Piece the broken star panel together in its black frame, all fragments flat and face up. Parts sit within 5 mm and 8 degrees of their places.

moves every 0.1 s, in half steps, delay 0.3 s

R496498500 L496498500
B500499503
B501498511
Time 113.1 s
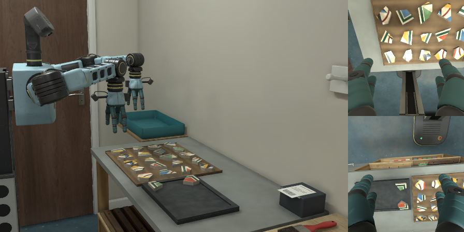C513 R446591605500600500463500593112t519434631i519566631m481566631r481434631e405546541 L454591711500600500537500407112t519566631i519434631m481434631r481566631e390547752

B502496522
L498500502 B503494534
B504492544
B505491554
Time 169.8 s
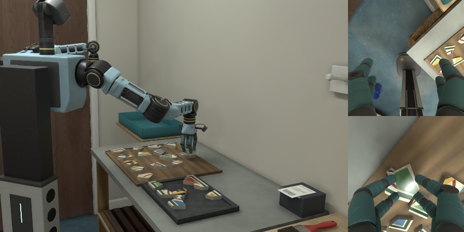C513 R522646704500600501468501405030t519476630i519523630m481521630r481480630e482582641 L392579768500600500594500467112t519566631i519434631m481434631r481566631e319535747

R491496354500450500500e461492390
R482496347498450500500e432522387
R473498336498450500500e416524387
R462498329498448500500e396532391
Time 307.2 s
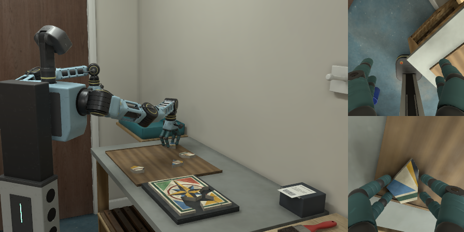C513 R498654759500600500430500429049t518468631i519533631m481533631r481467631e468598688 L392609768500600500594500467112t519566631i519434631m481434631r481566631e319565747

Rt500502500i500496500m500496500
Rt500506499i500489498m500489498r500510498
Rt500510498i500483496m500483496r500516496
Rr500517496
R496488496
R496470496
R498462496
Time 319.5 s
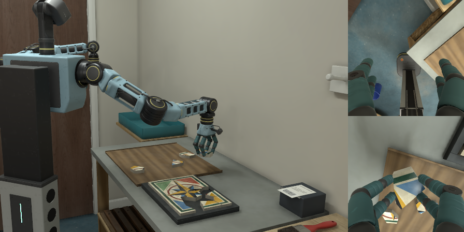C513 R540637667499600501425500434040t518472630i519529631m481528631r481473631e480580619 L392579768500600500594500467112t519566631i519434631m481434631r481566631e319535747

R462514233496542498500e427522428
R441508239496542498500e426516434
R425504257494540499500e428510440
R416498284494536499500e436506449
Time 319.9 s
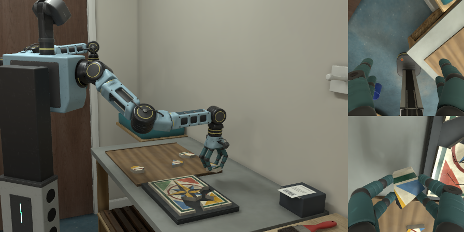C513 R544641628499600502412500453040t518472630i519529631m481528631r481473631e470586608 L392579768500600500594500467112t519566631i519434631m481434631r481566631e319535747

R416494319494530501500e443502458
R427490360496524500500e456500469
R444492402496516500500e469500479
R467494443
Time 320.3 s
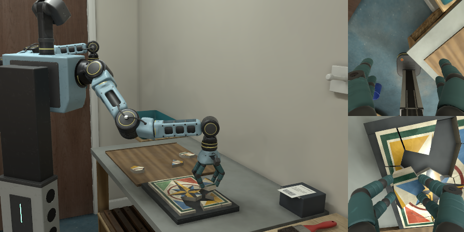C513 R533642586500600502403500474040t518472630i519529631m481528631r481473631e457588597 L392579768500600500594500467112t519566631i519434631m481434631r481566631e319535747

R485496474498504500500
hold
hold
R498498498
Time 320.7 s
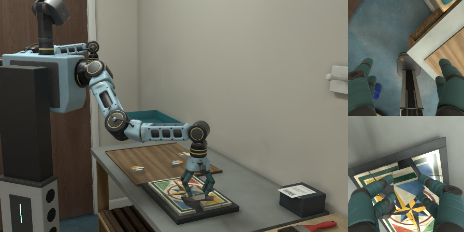C513 R523641567500600501401500485040t518472630i519529631m481528631r481473631e451588593 L392579768500600500594500467112t519566631i519434631m481434631r481566631e319535747

hold
hold
R496510500
R498524500e498494496
R498536500e498496496
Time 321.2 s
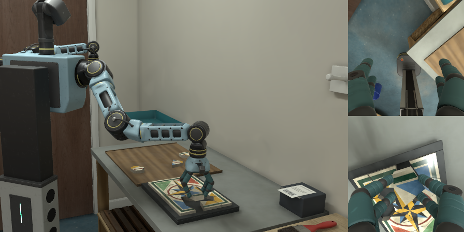C513 R522641566499600500401499486040t518472630i519529631m481528631r481473631e451588593 L392579768500600500594500467112t519566631i519434631m481434631r481566631e319535747

R496538500e500498498
R496530500
R496518500
R498510498
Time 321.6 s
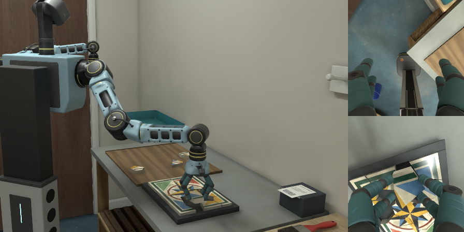C513 R522645566499600500401499486040t518472630i519529631m481528631r481473631e451588592 L392579768500600500594500467112t519566631i519434631m481434631r481566631e319535747

R498508498
R500506496
R500504496
hold
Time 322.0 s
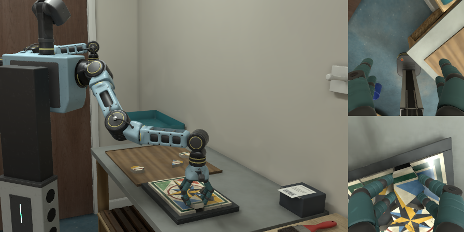C513 R522649566499600500401499486040t518472630i519529631m481528631r481473631e451588593 L392579768500600500594500467112t519566631i519434631m481434631r481566631e319535747

R498500496
hold
hold
hold
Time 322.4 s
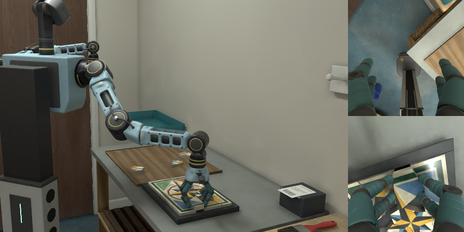C513 R523650566499600500401499486040t518472630i519529631m481528631r481473631e451588593 L392579768500600500594500467112t519566631i519434631m481434631r481566631e319535747

Rt500505499i500491498m500492498r500509498
R498496498t500501500i500499500m500499500r500501500
R498494500t500498500i500502500m500502500r500498500
R498492502t500496500i500504500m500504500r500496500
R496486515500502498500t500491500i500509500m500509500r500490500
R492482533500504498500t500488500i500512500m500513500r500487500
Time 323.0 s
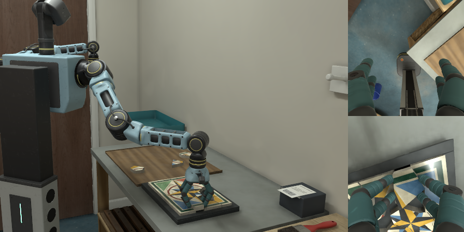C513 R523650566499600500401500486041t518472630i519529631m481528631r481472631e451588593 L392579768500600500594500467112t519566631i519434631m481434631r481566631e319535747

R488482568500506500500t500492500i500508500m500509500r500490500
R482488603500510500500r500495500e462526506
R478492638500512500500e461528509
R474496658502516500500e465524508
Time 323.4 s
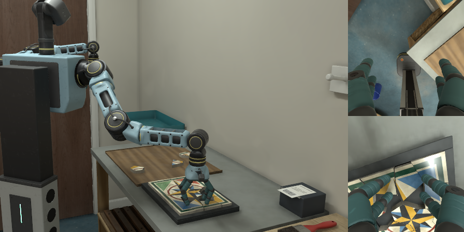C513 R523648568500600500401500487057t518463631i519537631m481536631r481464631e450589593 L392579768500600500594500467112t519566631i519434631m481434631r481566631e319535747

R474498670502520502500e477518507
R472500672504524502500e489514511
R472500674504528502500e503510512
R472500674504530502500e518506514
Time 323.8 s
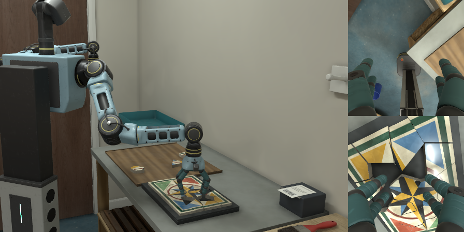C513 R520647588501600498400501494065t518460631i519541631m481541631r481459631e443593594 L392579768500600500594500467112t519566631i519434631m481434631r481566631e319535747

R472498674504530502500e534500514
R472498672502530502500e545500523
R472498672502528500500e555502536
R472500674502528500500e564504547
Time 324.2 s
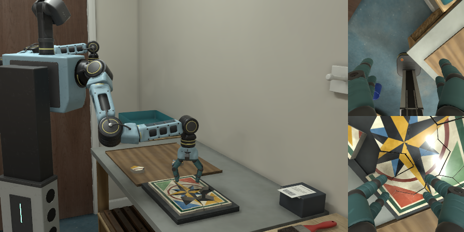C513 R516647617500600499400501509065t518460631i519541631m481541631r481459631e442595596 L392579768500600500594500467112t519566631i519434631m481434631r481566631e319535747

R472498674504524500500e575496554
R472500670504522502500e578498567
R474500658502518502500
R477504642502514502500e560504581
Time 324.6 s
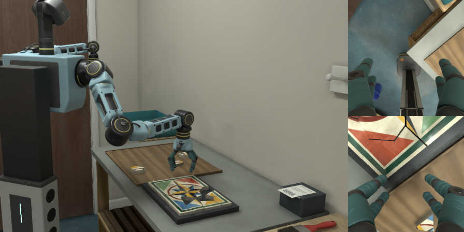C513 R512647647501600499403501525065t518460631i519541631m481541631r481459631e451596601 L392579768500600500594500467112t519566631i519434631m481434631r481566631e319535747

R483502609502510500500e550494565
R489502574e536492546
R493500539502504500500
R496500517
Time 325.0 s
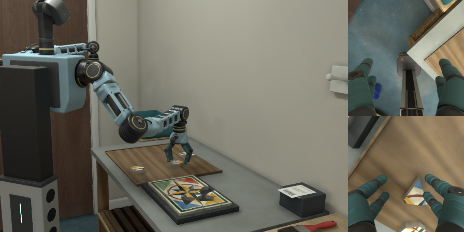C513 R508648674500600499407500536065t518460631i519541631m481541631r481459631e463596613 L392579768500600500594500467112t519566631i519434631m481434631r481566631e319535747

hold
hold
hold
hold
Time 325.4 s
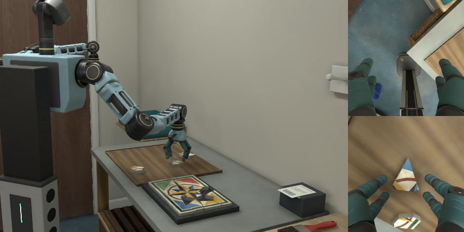C513 R506648684500600499408500539065t518460631i519541631m481541631r481459631e467595618 L392579768500600500594500467112t519566631i519434631m481434631r481566631e319535747

R498514498
R496530498
R496534498
R498528498
hold
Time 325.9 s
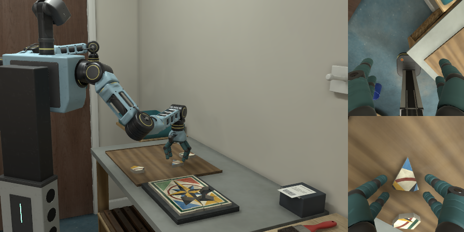C513 R506649684500600500408500539065t518460631i519541631m481541631r481459631e467595618 L392579768500600500594500467112t519566631i519434631m481434631r481566631e319535747

R498506498
hold
hold
hold
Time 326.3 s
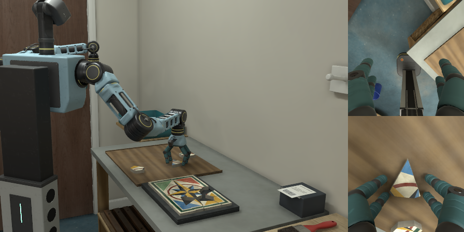C513 R506654684500600500408500539065t518460631i519541631m481541631r481459631e466596619 L392579768500600500594500467112t519566631i519434631m481434631r481566631e319535747

Rt500512500i500488500m500488500r500512500
hold
Rt500512500i500488500m500488500r500512500
Rt500512500i500488500m500501500r500499500
Rt500500501i500499500m500498500r500502500
Rt500501500i500496499m500492499r500508499
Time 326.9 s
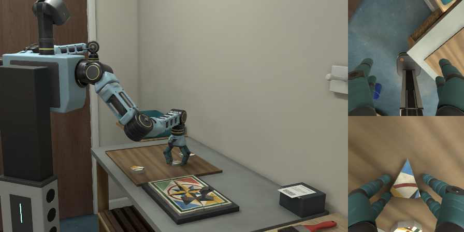C513 R506654684500600500408500539050t518468631i519534631m481535631r481465631e466596619 L392579768500600500594500467112t519566631i519434631m481434631r481566631e319535747

Rt500503498i500492497m500485497r500515497
Rt500508497i500487496m500481496r500519496
Rt500505498i500491498m500489498r500510498
Rt500510498i500488497m500489498r500509498
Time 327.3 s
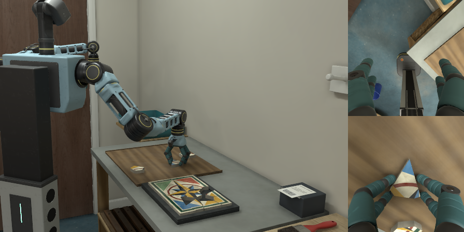C513 R506654684500600500408500539037t518474631i519527631m481534631r481466631e466596619 L392579768500600500594500467112t519566631i519434631m481434631r481566631e319535747

R498486498r500508499
R498466498
R499454490500498500500i500488497m500489498
R499454476
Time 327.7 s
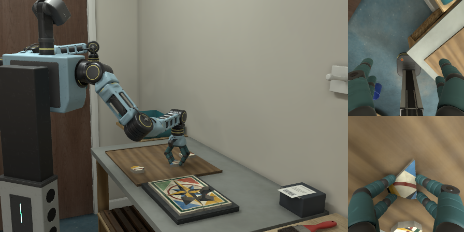C513 R506654684500600500408500539032t519475630i519523630m481527630r481475630e466596619 L392579768500600500594500467112t519566631i519434631m481434631r481566631e319535747

R502464445500496500500
R505474409500494500500t499510498i500486496m500487497r500509498
R509484372500492500500i500485496
R512492344500490500500e441480406
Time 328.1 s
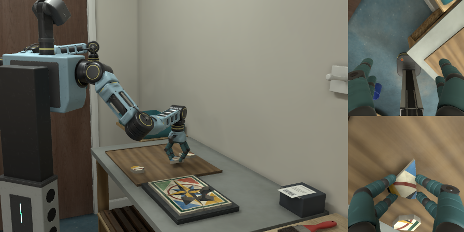C513 R507648683500600500408500538031t519476630i519523630m481526631r481476630e467595617 L392579768500600500594500467112t519566631i519434631m481434631r481566631e319535747

R512496329500488500500i500486496e431478408
R513498323498484500500e427474414
R513498321498482498500
R513498321498478498500
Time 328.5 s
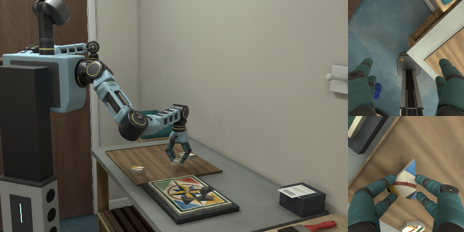C513 R508645665500600501406499535031t519475631i519523630m481526631r481476631e461591604 L392579768500600500594500467112t519566631i519434631m481434631r481566631e319535747

R515498319498478498500e434480453
R515498319498478498500e438496473
R513500319498482500500e448506486
R511502321498484500500e463510496
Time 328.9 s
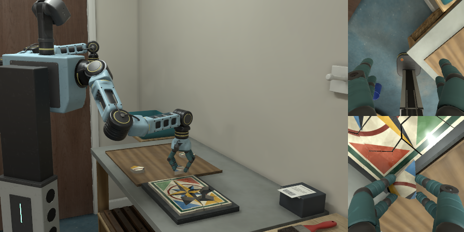C513 R510645635500600501403499525031t519475631i519523630m481526631r481476631e448587590 L392579768500600500594500467112t519566631i519434631m481434631r481566631e319535747

R510506328498486500500e479502496
R509510340498488498500e495492493
R508512366498492498500e505488493
R504510401e508500501
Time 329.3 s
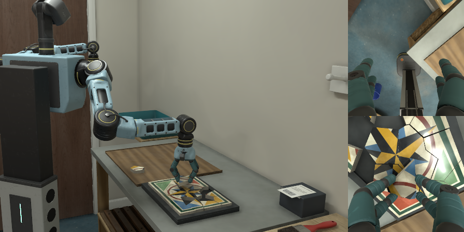C513 R513645605500600501401500514031t519475631i519523630m481526631r481476631e439586586 L392579768500600500594500467112t519566631i519434631m481434631r481566631e319535747

R503508439498496498500e509508509
R498506470
hold
R498500496498500500500
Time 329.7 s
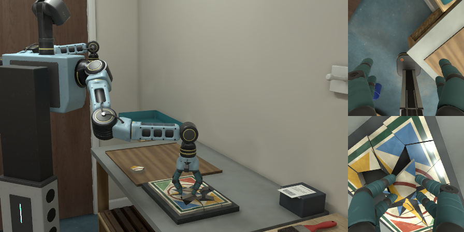C513 R515646581500600501400500508031t519475631i519523630m481526631r481476631e439585585 L392579768500600500594500467112t519566631i519434631m481434631r481566631e319535747

hold
hold
R496504500507474509500
R496506502514452516500
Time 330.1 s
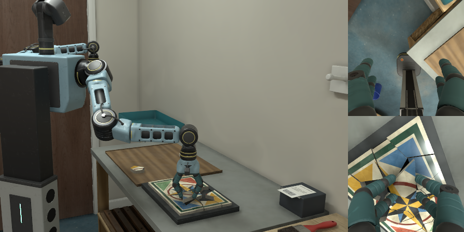C513 R515647577500600500400500507031t519475631i519523630m481526631r481476631e439586586 L392579768500600500594500467112t519566631i519434631m481434631r481566631e319535747

R496510502514452514500
R498510502
R500508498
R504502496
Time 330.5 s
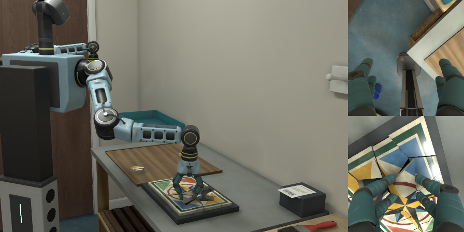C513 R515648577496600503400496495031t519475631i519523630m481526631r481476631e442585586 L392579768500600500594500467112t519566631i519434631m481434631r481566631e319535747

R503500494500500500500
R502498496t499511497i501486496m501488497r501509498
R498494500i501486496m501488497r501509498
R494492501500500498500i501486496m501488497r501509498
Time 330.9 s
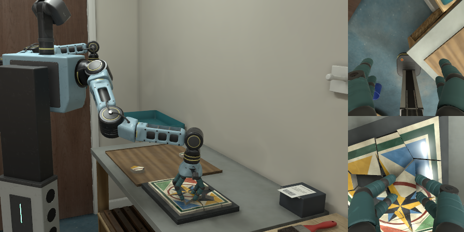C513 R515649578492599506402493483031t519475631i519523630m481526631r481476631e445583586 L392579768500600500594500467112t519566631i519434631m481434631r481566631e319535747

R492492503493500491500i501486496m501488497r501509498
R490496503488500483500i501486496m501488497r501509498
R492498503490500483500i501486496m501488497r501509498
R494498501i501486496m501488497r501509498
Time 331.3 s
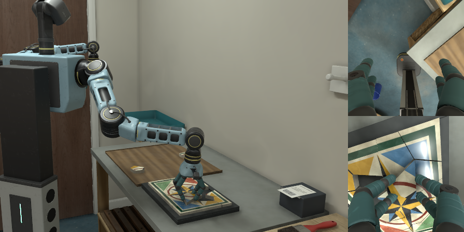C513 R516649577492599506402493483031t519475631i519523630m481526631r481476631e445583586 L392579768500600500594500467112t519566631i519434631m481434631r481566631e319535747

Ri501486496m501488497r501509498
Ri501486496m501488497r501509498
Ri501486496m501488497r502509498
Ri501486496m502488497r502509498
